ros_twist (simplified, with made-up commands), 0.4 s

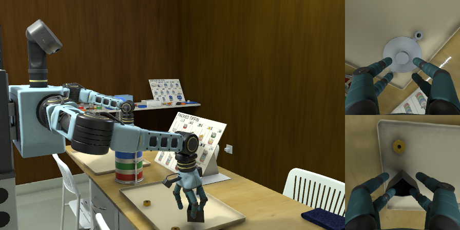R 409 -482 71, 14 0 -99, -1 100 0, 51, tips 19 -34 131, 19 34 131, -19 23 130, -19 -23 130. L 530 255 84, 0 0 -100, 84 54 0, 40, tips 19 28 131, 19 -28 131, -19 -28 131, -19 28 131. Base. Camera -167 -1255 524, 54 83 -16, 84 -54 1

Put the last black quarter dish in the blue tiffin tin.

right_twist: {linear: {x: 0.007, y: 0.118, z: 0.058}, angular: {x: -0.01, y: 0.02, z: 1.31}}
right_gripper: {position: 0.052}
right_thumb: {thumb_x: 0.000, thumb_y: 0.000, thumb_z: 0.000}
right_index: {index_x: 0.000, index_y: 0.000, index_z: 0.000}
right_middle: {middle_x: 0.000, middle_y: 0.000, middle_z: 0.000}
right_ring: {ring_x: 0.000, ring_y: 0.000, ring_z: 0.000}
left_twist: {linear: {x: 0.000, y: 0.000, z: 0.000}, angular: {x: 0.00, y: 0.00, z: 0.00}}
left_gripper: {position: 0.040}
left_thumb: {thumb_x: 0.000, thumb_y: 0.000, thumb_z: 0.000}
left_index: {index_x: 0.000, index_y: 0.000, index_z: 0.000}
left_middle: {middle_x: 0.000, middle_y: 0.000, middle_z: 0.000}
left_ring: {ring_x: 0.000, ring_y: 0.000, ring_z: 0.000}
cmd_vel: {linear: {x: 0.000, y: 0.000}, angular: {z: 0.000}}
